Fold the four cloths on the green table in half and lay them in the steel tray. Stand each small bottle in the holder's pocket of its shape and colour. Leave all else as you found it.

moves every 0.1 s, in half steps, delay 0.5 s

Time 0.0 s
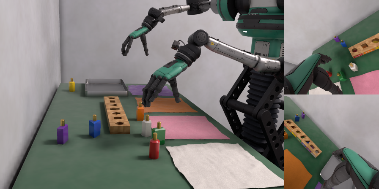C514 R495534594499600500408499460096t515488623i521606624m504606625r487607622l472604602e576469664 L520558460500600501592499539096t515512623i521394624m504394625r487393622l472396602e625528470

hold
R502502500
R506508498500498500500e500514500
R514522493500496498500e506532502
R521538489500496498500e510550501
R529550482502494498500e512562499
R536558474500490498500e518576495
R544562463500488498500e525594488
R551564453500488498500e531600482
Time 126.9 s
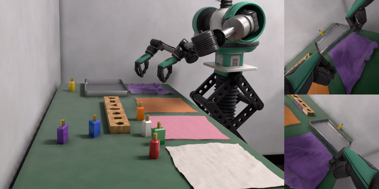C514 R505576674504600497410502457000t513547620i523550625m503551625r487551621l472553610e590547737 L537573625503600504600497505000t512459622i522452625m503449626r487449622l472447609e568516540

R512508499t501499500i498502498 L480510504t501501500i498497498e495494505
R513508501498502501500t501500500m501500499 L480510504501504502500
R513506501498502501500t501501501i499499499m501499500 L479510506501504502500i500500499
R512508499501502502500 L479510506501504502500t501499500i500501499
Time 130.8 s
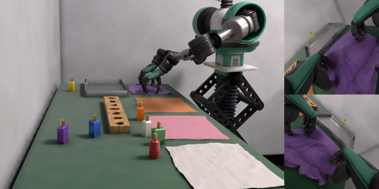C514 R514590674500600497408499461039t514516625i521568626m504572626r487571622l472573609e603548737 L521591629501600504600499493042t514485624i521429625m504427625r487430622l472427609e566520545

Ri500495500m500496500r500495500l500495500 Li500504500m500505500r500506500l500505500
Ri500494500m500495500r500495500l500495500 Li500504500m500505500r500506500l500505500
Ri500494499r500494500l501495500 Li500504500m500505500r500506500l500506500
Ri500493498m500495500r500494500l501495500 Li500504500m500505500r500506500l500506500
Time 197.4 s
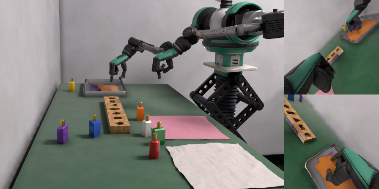C514 R470572615496600499414496449033t517518622i515588628m506544575r490540566l478539560e545538694 L525556554492600502600508498000t521456580i517453624m506456574r490460567l477461560e624494508

hold
hold
hold
hold
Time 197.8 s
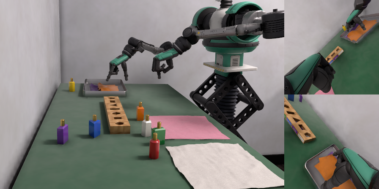C514 R470572615496600499414496449070t515489623i515605624m506544575r490540566l479539560e545538694 L525556554492600502600508498000t521456580i517453624m506456574r490460567l477461560e624494508

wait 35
R499502498t500509502i500497501
R499504496499500498500t500514501i500491501
R500506492501500498500t500516501i500488501
R499506490t500512500i500488500
R497506490t499512500i499488500
R497508490499500498500t499513500i499488500
R499508488t500513500i500488500
R499508488499500498500t500510500i500488500
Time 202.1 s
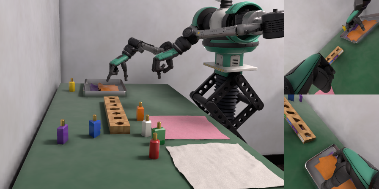C514 R470572615497600499414497449062t515496624i515601625m506544575r490540566l479539560e545538693 L525556554492600502600508498000t521456580i517453624m506456574r490460567l477461560e624494508

R500508492t500509500i500488500
R502508491t500508500i500490500
R500510492501500498500t501507498i501490498m500500499r500500499l500501499
R500510492t500499500i500498500
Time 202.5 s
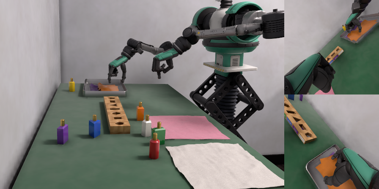C514 R470574612498600500414498449037t515512624i515584625m506544575r490540566l479539560e545538691 L525556554492600502600508498000t521456580i517453624m506456574r490460567l477461560e624494508

R500510494t500502499i500497499
R502512493t501515496i502486496m500500498r500500498l501500499
R502510493t500500501i500500501m500500501r500500501l501500501
R500510494t500502500i500498500m500500501r500500501l501500500
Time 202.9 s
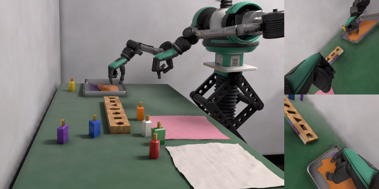C514 R470576610499600500414499449018t515524625i515570626m506543575r490540566l479539560e545537689 L525556554492600502600508498000t521456580i517453624m506456574r490460567l477461560e624494508

R498510492t500493502i499508502l500500501
R500510492
R500508492i499504501
R502510493
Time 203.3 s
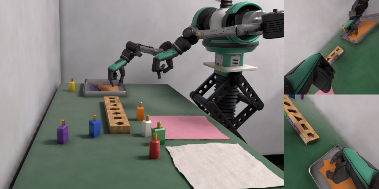C514 R470578609500600500414500449008t515530623i516562624m506543573r490540565l479539559e545537687 L525556554492600502600508498000t521456580i517453624m506456574r490460567l477461560e624494508

R502510493
R501512496
R501512498
R501512498
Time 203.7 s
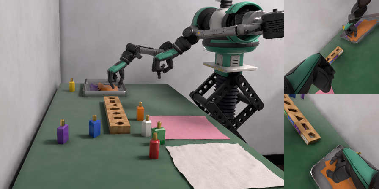C514 R470581607500600500414500449011t515528624i516565625m506543574r490540566l479539560e545538684 L525556554492600502600508498000t521456580i517453624m506456574r490460567l477461560e624494508

R499512498
R500512500
R500510500
R500508500
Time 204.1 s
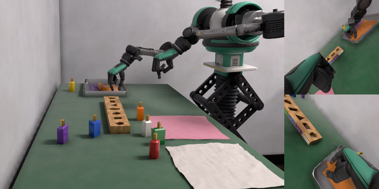C514 R470583605500600500414500449012t515528624i515566625m506543574r490540566l479539560e545538683 L525556554492600502600508498000t521456580i517453624m506456574r490460567l477461560e624494508

hold
hold
hold
hold
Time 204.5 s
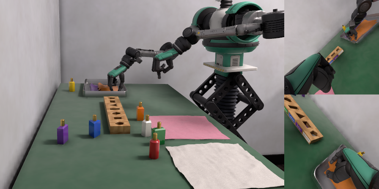C514 R470586605500600500414500449012t515528624i515566625m506543574r490540566l479539560e546538683 L525556554492600502600508498000t521456580i517453624m506456574r490460567l477461560e624494508

R500504500499500504500
R501510502498500507500
R502512501
R501510502
R500506500
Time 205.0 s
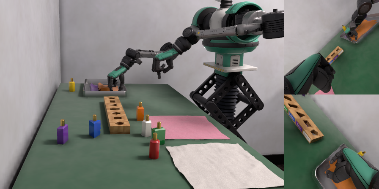C514 R470587605500600500414500449012t515528624i515566625m506543574r490540566l479539560e546539682 L525556554492600502600508498000t521456580i517453624m506456574r490460567l477461560e624494508

Rt500499500
hold
Rt500499501
hold
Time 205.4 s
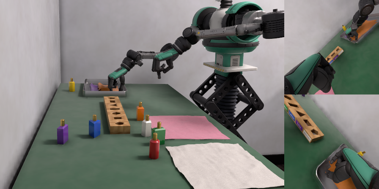C514 R470589605497600499414497449012t515528624i515566625m506543574r490540566l479539560e547540683 L525556554492600502600508498000t521456580i517453624m506456574r490460567l477461560e624494508

hold
R499504502
hold
R501504502501500502500t500498500
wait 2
Rt500502500i500497500
R502504501t500505500i500495500
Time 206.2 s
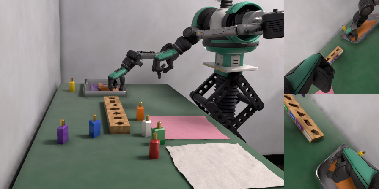C514 R470589605497600499414497448012t515528625i515566625m506543574r490540566l479539560e547540683 L525556554492600502600508498000t521456580i517453624m506456574r490460567l477461560e624494508

R503504503i500495500
R505504503t500505500i500494500
R505504503t501504500i501494500
R505504503t501504500i501494500
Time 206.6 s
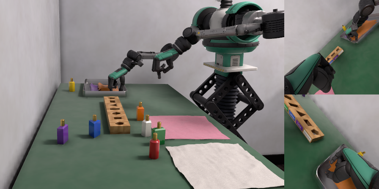C514 R470589605496600499414496448013t515527624i515566625m506543574r490540566l479539560e547540683 L525556554492600502600508498000t521456580i517453624m506456574r490460567l477461560e624494508

R505504505t501504500i501494500
R507504502t500504500i500494500
R505504503t500504500i501494499
R504504501t500504500i501493498
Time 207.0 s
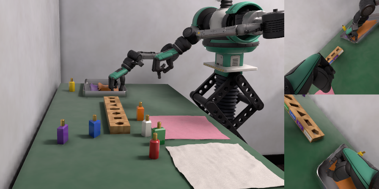C514 R471589605496600500414496448005t515532624i515561626m506543574r490540566l479539560e548540684 L525556554492600502600508498000t521456580i517453624m506456574r490460567l477461560e624494508

R502504501t501504500
R502504501t501505500
Rt501506500
Rt501507500
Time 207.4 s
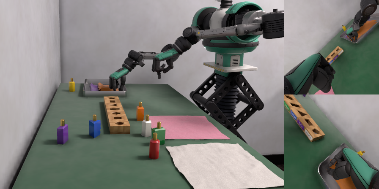C514 R472589606496600500414496449000t515537624i516554626m506543574r490540566l479539560e548541685 L525556554492600502600508498000t521456580i517453624m506456574r490460567l477461560e624494508

Rt501507499
Rt502510496i502490496r500500499l500500499
Rt504526489i505474488m500500497r500500497l500500498
Rt506539480i508463477l501500497
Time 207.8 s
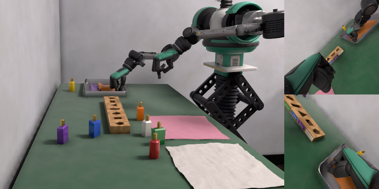C514 R472589606496600499414496448000t514540625i517550625m506543574r490540566l479539560e548541685 L525556554492600502600508498000t521456580i517453624m506456574r490460567l477461560e624494508

Rt507542477i509462474m500500497r500500497
Rt508542477i508463475m500500497r500500497l501501497
Rt512534480i507472479m500500497r500500497
Rt512528484i505480484m500500497r500500497l500500498
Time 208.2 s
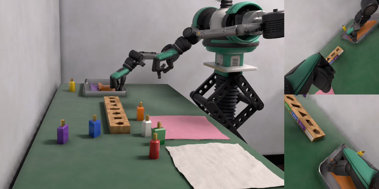C514 R472589606496600499414496448000t514541625i517550625m506543574r490540566l479539559e548541685 L525556554492600502600508498000t521456580i517453624m506456574r490460567l477461560e624494508

Rt512527485m500500497r500500497l500500498
Rm500500497l500500498
Rt512527484m500500497r500501498l500501498
Rt507488504i497518508
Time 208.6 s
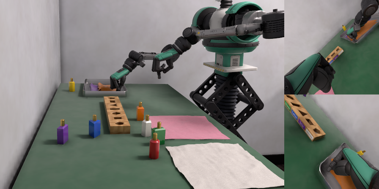C514 R472590606496600500414497448000t508554620i520533618m506545570r490540562l479540556e548542685 L525556554493600502600508498000t521456580i517453624m506456574r490460567l477461560e624494508

Ri497519509m500497500r499501502l500500502
Rt507488504i498517507m500496502r499500505l500499504
Rm500498505r500500506l500499505
Rt506492502i500510503m500499504r500500505l501499504
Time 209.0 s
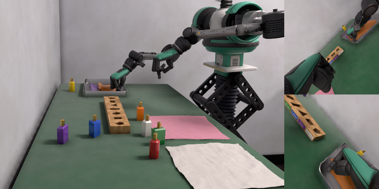C514 R472589606496600500414497448000t507554620i520533617m506547569r491540559l479540553e548542685 L525556554492600502600508498000t521456580i517453624m506456574r490460567l477461560e624494508

Rt507509497i502491495m500500501r500500501l501500501
Rt509523490i505478487m500500497r500500498l500500498
Rt511532483i508471479r500500497l500500497
Ri506476482m500500497r500500497l501500498
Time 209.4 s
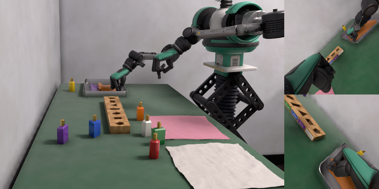C514 R472589606496600500414497448000t508549621i518543623m506544569r490541561l478540555e548542685 L525556554492600502600508498000t521456580i517453624m506456574r490460567l477461560e624494508

Rt506489504i498517507m500500497r500500497l501501498
Rt506486505i497523510m500499499r500501500l500501500
Rt506486505i498523510m500498502r500500503l500500502
Rt506504498i502501501m500499502r500500503
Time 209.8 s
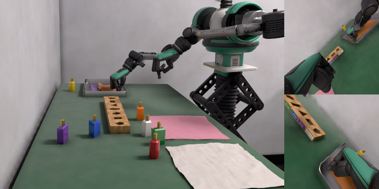C514 R472589606496600500414497448000t508552620i519536620m506544571r490541563l479540557e548542685 L525556554492600502600508498000t521456580i517453624m506456574r490460567l477461560e624494508

R500498500t505497501i501506502m500500497r500501498l500500498
R500490500499500498500m500500497r500500497l500500498
R500484500501500496500t503495502i499506502m500500499r500500499l500500499
R500482500501500496500i500506502
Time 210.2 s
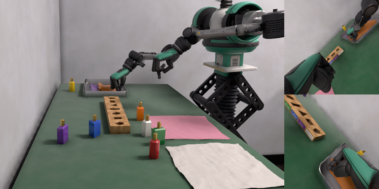C514 R472589606496600500414497448000t508549620i519541622m506545569r490541561l479540555e548542685 L525556554492600502600508498000t521456580i517453624m506456574r490460567l477461560e624494508

R500486500501500496500l501500501
R500492500t503497501
R500496500i501506502
hold
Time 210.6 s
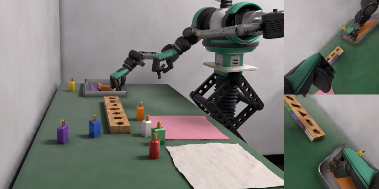C514 R472588606497600499414497449000t509547621i520544623m506544568r490541560l478540554e548541685 L525556554492600502600508498000t521456580i517453624m506456574r490460567l477461560e624494508

Ri501505502
Rt502498500
Rt502497500i501506502
R496496499501500498500t502490502i501511503m500500502r500500501l500500501
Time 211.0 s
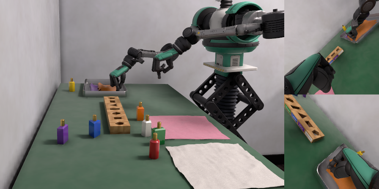C514 R472586606500600500414500449000t509547621i520544623m506544569r490541561l479540555e547540685 L525556554492600502600508498000t521456580i517453624m506456574r490460567l477461560e624494508

R489494499501500496500t502482503i500518505m500499504r500499503l500500502
R484496496500500494500t502479502i499523504m500500505r500499505l500500503
R487500498500500494500t501486501i498518502r500499503l500500502
R491500498t501493501i497511500m500500502r500500502l500500502
R498504501t502498501i498506499l500499501
R500506500t502500501
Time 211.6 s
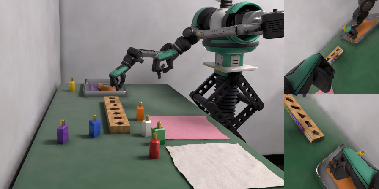C514 R472585606501600500414501449000t510542621i521548625m506544570r490541562l479540556e547540684 L525556554492600502600508498000t521456580i517453624m506456574r490460567l477461560e624494508

R502506499t502501501i498502498
R502506499i498500498
R500506500t501501500
Rt501501500
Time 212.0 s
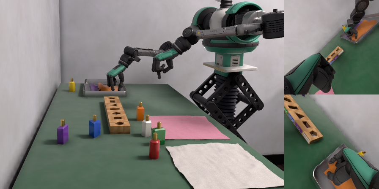C514 R469585605504600501414504448015t512525623i518565629m506544574r490540566l479540559e545537681 L525556554492600502600508498000t521456580i517453624m506456574r490460567l477461560e624494508

hold
Ri499500500
hold
R501500502
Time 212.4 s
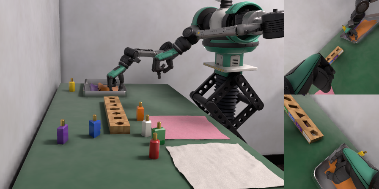C514 R470587605504600501414504448015t514525624i516568626m506543574r490540566l479539559e545537681 L525556554492600502600508498000t521456580i517453624m506456574r490460567l477461560e624494508

R501506502
R500510500
R500510500
R500508500
Rt501501500i500500499
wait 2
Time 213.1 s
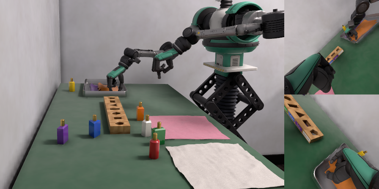C514 R470588605504600501414504449014t514526624i515567626m506543574r490540566l479539559e545538681 L525556554492600502600508498000t521456580i517453624m506456574r490460567l477461560e624494508

hold
Rt500502500i500498500
Rt500503501i500497501
R502504501
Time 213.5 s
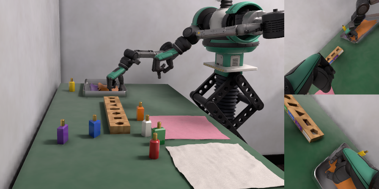C514 R469589605504600500414503448014t515526624i515567625m506543574r490540566l479539559e546538681 L525556554492600502600508498000t521456580i517453624m506456574r490460567l477461560e624494508

Rt500504500i500496500
Rt500506500i501494500
Ri501494500
Rt500505500i501494500
Rt500503499i500496499
Rt501517494i502482493m500500498r500500498l500500499
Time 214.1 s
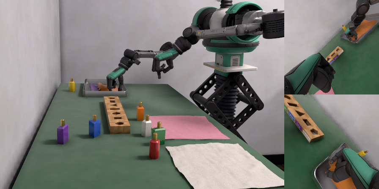C514 R469589605504600500414503448010t515529625i515565626m506543574r490540566l479539559e546538681 L525556554492600502600508498000t521456580i517453624m506456574r490460567l477461560e624494508

Rt503528487i505472486m500500497r500500497l501500497
Rt503525488m500500497
Rt503521490i504480490m500500497r500500497l501501497
R502500499t503520491i504481491m500500497r500500497
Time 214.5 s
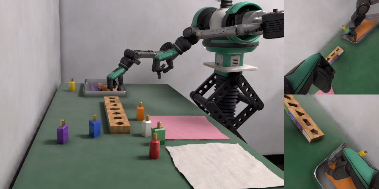C514 R470589605504600500414503448002t515535625i516559626m506543574r490540566l479539559e546538681 L525556554492600502600508498000t521456580i517453624m506456574r490460567l477461560e624494508

R504500501t503518492i503483492m500500497l500500498
R505500503t503516494i503484493m500500497r500500497l500500498 L500500500
R505502503t502513495i502487494m500500497l500500498
Rt502510497i502490496m500500497r500500497l500501498
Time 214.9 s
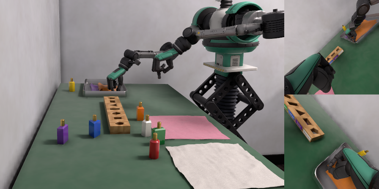C514 R470589606504600501414504449000t515542622i517551623m506543572r491540564l479539557e546538681 L525556554492600502600508498000t521456580i517453624m506456574r490460567l477461560e624494508

R505502503t502508497i502492497m500500497r499501498l500501498
Rt501506498i501494498m500500497
Rt501505499i500496499m500501498r500501499l500501499
R502502501t501503499i500497499r500501499
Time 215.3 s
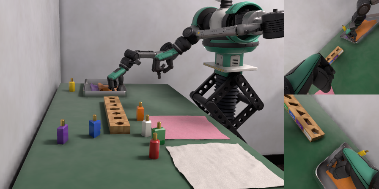C514 R470589606504600500414504448000t515542622i517551624m506544568r491540560l479540554e546538681 L525556554492600502600508498000t521456580i517453624m506456574r490460567l477461560e624494508

Rt501503499i500498499r500502499
Rt501502500i500499500m500500501r500501500l500500501
Rt501501500m500500503r500500502l500499502
Ri499500500m500499504r500500503l501499503
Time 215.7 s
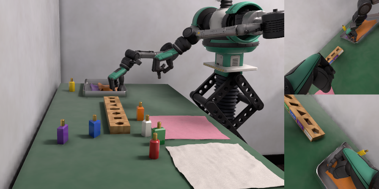C514 R471589606504600500414503449000t515542623i518552624m506544564r490540558l479541552e546539682 L525556554492600502600508498000t521456580i517453624m506456574r490460567l477461560e624494508

R500502500t500501500m500499504r500499503l501499503
R500496500i500501500m500499503r500499503l501499503
R500488500m500500503r500499503
R500482500t501500500m500500503l500499502
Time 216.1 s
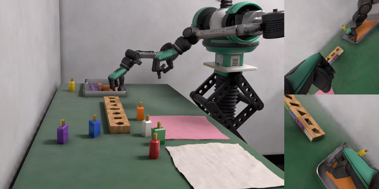C514 R471589606504600500414504449000t515540624i517552625m506545564r490542557l478541552e547539682 L525556554492600502600508498000t521456580i517453624m506456574r490460567l477461560e624494508

R500482500t500498500i499502500r500500502
R500488500m500500502r500500502l500500502
Ri500502501m500500502r500500502l500500502
Ri500501501m500500502r500500502
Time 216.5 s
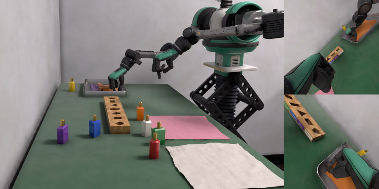C514 R471589606504600501414504449000t515540624i517553625m506543569r490541561l479540556e547539682 L525556554492600502600508498000t521456580i517453624m506456574r490460567l477461560e624494508

Rm500500502r500500502l500500501
R502498501t500495500i499504500
R507494502501500504500t500490500i499509499e499500513
R512490505500500506500
